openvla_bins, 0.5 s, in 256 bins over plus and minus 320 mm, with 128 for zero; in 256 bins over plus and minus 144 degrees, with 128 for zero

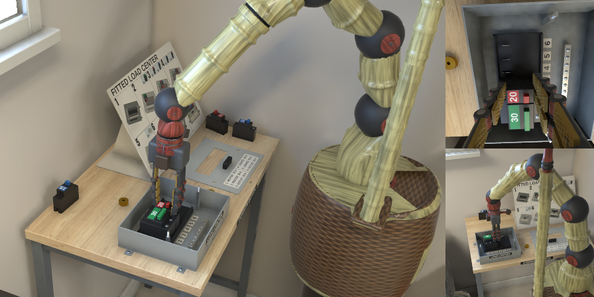R -144 135 1431, -10 84 53, 94 25 -23, 42. Camera 975, 10 -84 -53

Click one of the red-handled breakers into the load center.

128 133 131 128 128 128 65
